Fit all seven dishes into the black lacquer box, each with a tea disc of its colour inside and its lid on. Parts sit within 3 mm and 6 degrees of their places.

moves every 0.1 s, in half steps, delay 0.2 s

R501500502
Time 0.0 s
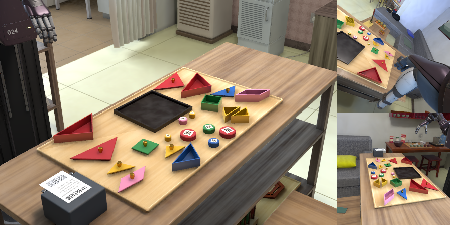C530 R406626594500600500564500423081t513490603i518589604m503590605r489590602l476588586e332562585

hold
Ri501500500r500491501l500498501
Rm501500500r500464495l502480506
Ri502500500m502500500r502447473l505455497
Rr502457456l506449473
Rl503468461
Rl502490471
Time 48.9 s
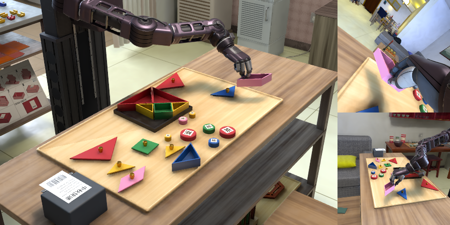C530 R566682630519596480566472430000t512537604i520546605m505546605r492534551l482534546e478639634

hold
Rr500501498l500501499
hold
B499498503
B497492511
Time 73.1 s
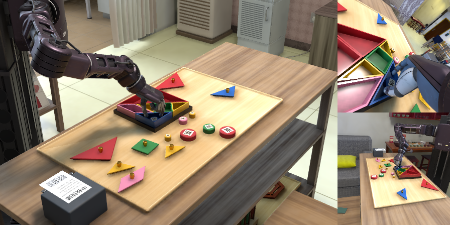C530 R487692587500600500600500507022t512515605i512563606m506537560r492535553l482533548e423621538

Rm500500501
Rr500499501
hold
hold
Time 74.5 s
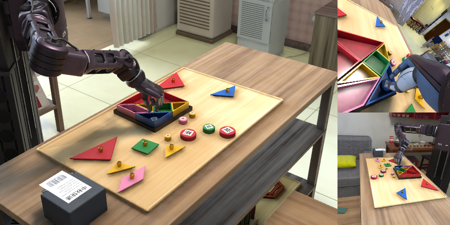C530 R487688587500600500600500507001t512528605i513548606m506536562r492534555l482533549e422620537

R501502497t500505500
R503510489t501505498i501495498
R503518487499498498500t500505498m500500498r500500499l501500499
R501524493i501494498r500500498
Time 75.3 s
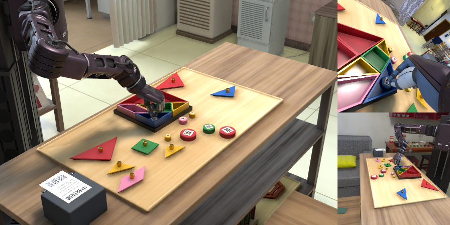C530 R487692584500600500600500508000t512534605i515543605m506536560r492534554l482533548e422621537

Rt501507498i501492497r500501498l500501499
R499502503m500500498
R498502505l500501499
R497502508r499501499l500500499
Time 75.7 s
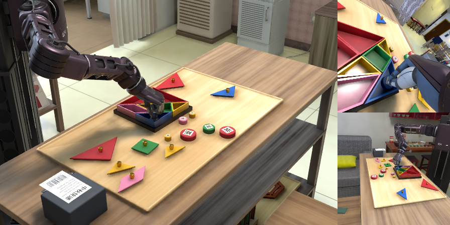C530 R487693585500600500600500507000t512535604i515543605m506537557r492534551l482534546e422621538

hold
hold
R499494503r500500499
R499478503
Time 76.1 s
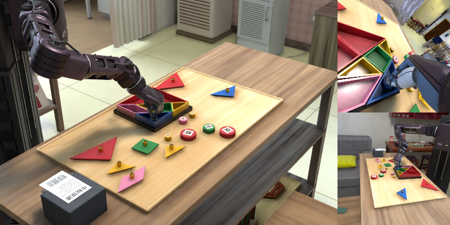C530 R487693585500600500600500507000t512535605i515543605m506537556r491535550l482534545e422621538

R503468496m500501499
R508472485
R509484482
hold
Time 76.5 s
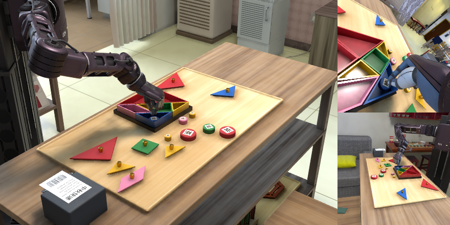C530 R487690585500600500600500507000t512535605i515543605m506537556r492535549l482534545e421620537

R501498497
hold
Rt501505498i500494498m500499501
R504500503i500495498r500500501
R525496496500502500500t501496500i500504501m500499502l500500501
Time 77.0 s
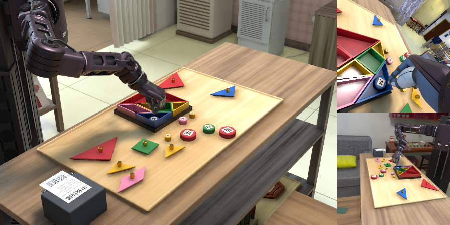C530 R489688583500600500600500507000t512535605i515543605m506537555r492535549l482534545e419620537

R554492490500504500500t501480501i499521502m500500504r500498503l501499502
R586494483500506500500t500471500i498530500m500500505r500498503l500499502e558484524
R609496480500510500500t500474500i499527499m500500505r500499503e576484533
R622498475499510498500t500485499i500515498m500500502l500500501e587486545
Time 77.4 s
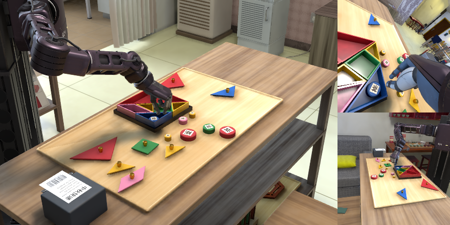C530 R496687581500600500600500506009t513524605i513554607m506536559r492534552l482533547e423619538

R627500475499510498500i500505499m500500501r500500502l500500501
R626498473499512498500l501500501
R624498474499512498500l500500501
R619502474497510499500r500501501l500500501
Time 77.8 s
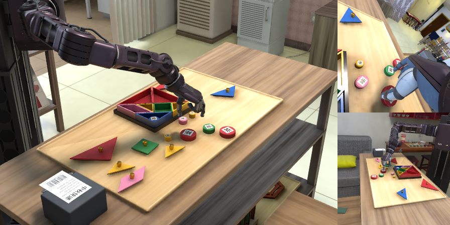C530 R517687576499600501600501500039t513504605i513575605m506536562r492533554l482533548e439616546

R608508478499508498500l500500501
R574524486499506498500
R537538492499504498500l501500501
R512528496
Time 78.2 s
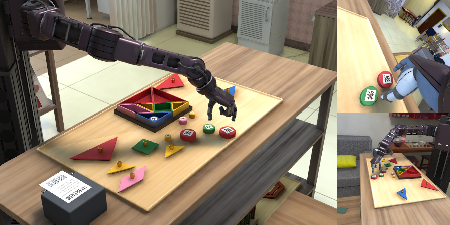C530 R543688571499600501600501492040t513503605i513575605m506536562r492534555l482533549e456621561

hold
R498500501
R497500504
hold
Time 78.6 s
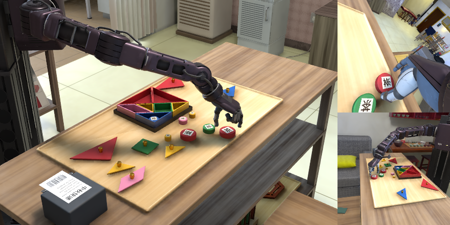C530 R546693570500600500600500491040t513503605i513575605m506536562r492534556l482533550e460627567

R499504503
R498514501
R496522502
R497522504
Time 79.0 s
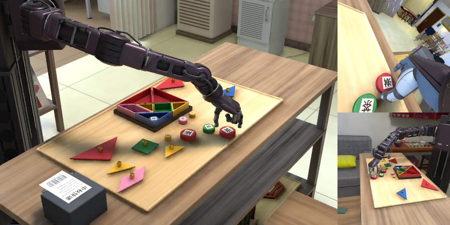C530 R546694570500600500600500491040t513503605i513575605m506536562r492534556l482533550e460627568

R499516503
hold
hold
hold
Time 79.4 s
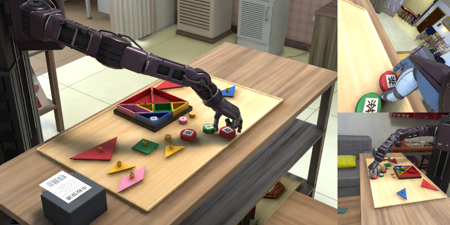C530 R546698570500600500600500491040t513503605i513575605m506536562r492534556l482533550e460630569

hold
hold
hold
R496496500
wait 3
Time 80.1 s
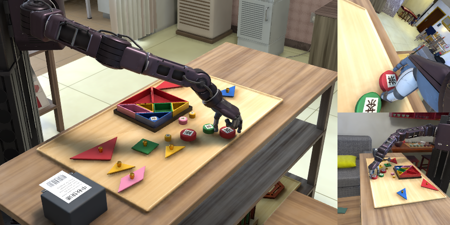C530 R546698570500600500600500491040t513503605i513575605m506536562r492534556l482533550e460630569

R499498503t500504500i500496500
hold
Rt500504500i500496500
Rt500503500i500495500
Rt500503500i500495500
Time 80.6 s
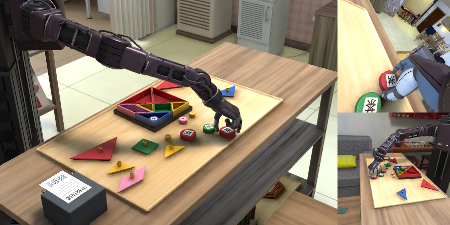C530 R546698570500600500600500491035t513506605i513571605m506536562r492534556l482533550e460630569

Rt500503500i500495500
Rt500504500i500495500
Rt500502500i500497500
R498492501t501506499i501494499m500500498r500500498l500500498
R496468502m500500497e497474490
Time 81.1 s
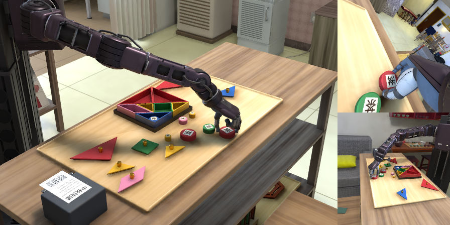C530 R546698570500600500600500491030t513509605i512566606m506536562r492534556l482533550e460630569

R492440506499498498500t500507499i500493499r500500497l500500498
R464430526500488500500t500507500m500500497l500500498
R431438545500474500500m500500497r500500498
R402462562500464500500i501494500r500500498l500500498
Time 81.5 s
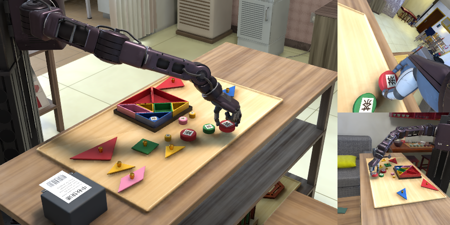C530 R545691571500600500600500492029t513509604i512566605m506536559r492534553l482533548e460625567

R386484575500458500500e436468437
R382496581501454502500
R380500582501454502500i501493499m500501499r500501499l500501499
R378500581501452502500
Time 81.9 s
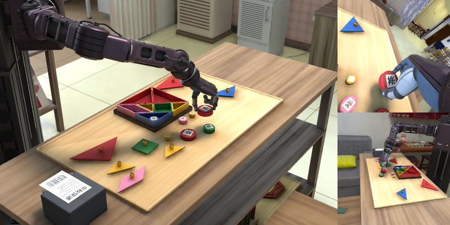C530 R529684581501600499599499513029t513510604i512566605m506536557r492534551l482533546e448616553

R378500581501452502500
R379500583501452502500
R380500582501454502500e471502483
R385500578501456502500e477500487
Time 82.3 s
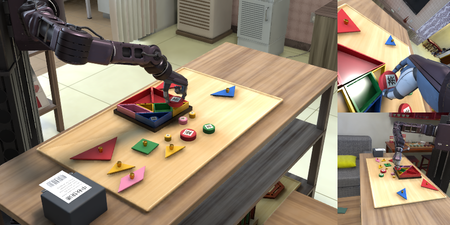C530 R502684599501600500588499547029t513509605i513565605m506537556r492535550l482534545e437615545

R395502570501458502500e487502493
R420512555501468502500e496510497
R447520537499480503500e505508502
R473516518500490500500
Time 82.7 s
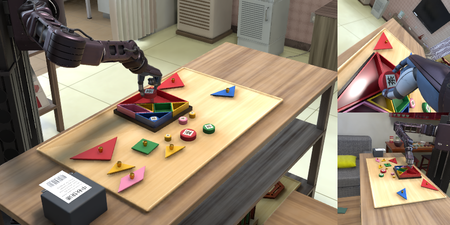C530 R483684612501600500573499568029t513509605i513565605m506537556r492535550l482534545e433616542

hold
R497502504500498500500
R499500503
hold
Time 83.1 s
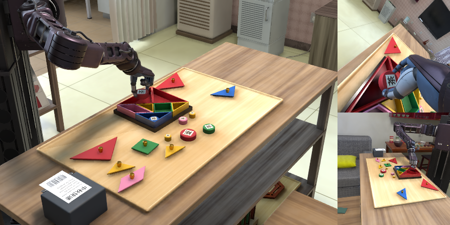C530 R476687616501600500566499575029t513509605i513565605m506537556r492535550l482534545e433617543

R501506502
R499518503
R500528504
R500530504
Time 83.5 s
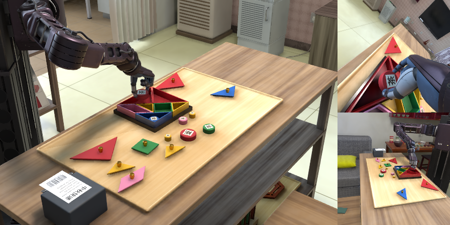C530 R476688616500600500566500575029t513509605i513565605m506537556r492535550l482534545e434618543

R502528504
R499524503
R499516503
R498508501
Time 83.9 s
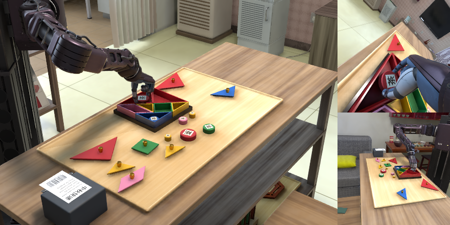C530 R476694616500600500566500575029t513509605i513565605m506537556r492535550l482534545e435621544

hold
hold
hold
hold
hold
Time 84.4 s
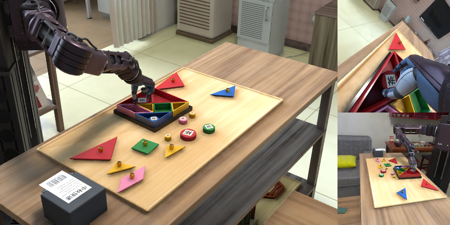C530 R476695616500600500566500575029t513509605i513565605m506537556r492535550l482534545e436622544

R501500502
hold
R499500503
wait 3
R499500503t500503500i500497500
R499502503t501500500i500499500
Rt500498500i500502500
Rt500496500i500504500
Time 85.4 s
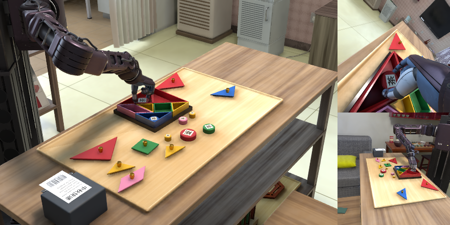C530 R476695616500600500566500575029t513509605i513565605m506537556r492535550l482534545e436622544

hold
R501496502t500499500i500504500m500500501r500500501l500500501
R499482503t500501500m500499504r500499502
R498468501r500499504l500500502
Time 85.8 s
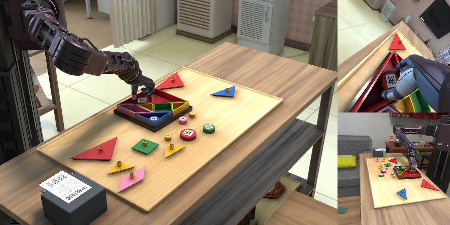C530 R476696617500600500566500575035t513506605i513569605m506537556r492535550l482534545e436622544

R498462501m500500504l500500502
R498466501m500500503
R499480503r500500502l501499503
R501492502
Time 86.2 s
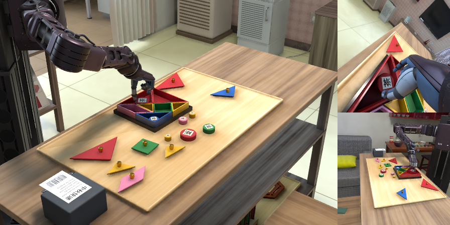C530 R476691616500600500566500575035t513507605i513571605m506536560r492534554l482534547e435620544

hold
hold
hold
R525496492t500505500i500495500
R552492480500496500500
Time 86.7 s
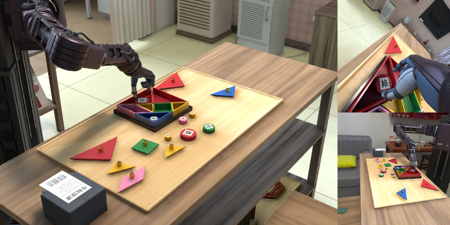C530 R476688616500600500566500575035t513507605i513572605m506536562r492534556l482533550e434618543

R584494466500494500500i500495500e521486514
R603496456500492500500t500504500i500495500
R618498450500492500500t500504500
R624498447500492500500
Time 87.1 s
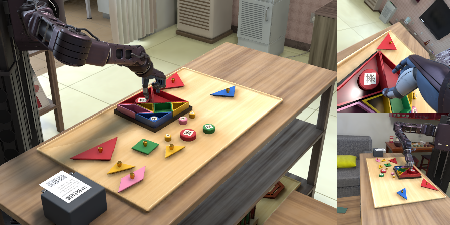C530 R488687611500600500564500577028t513511605i513566605m506536562r492534556l482533550e437616545

R616504451500492500500t500503500i501496500r500500499
R600510457499492498500t500505499i501493499m500500498r500500498l500500498
R568524471t500501500i500501500m500500501r499500500l500500501
R536536486499498498500i499503500r500500501l500500501
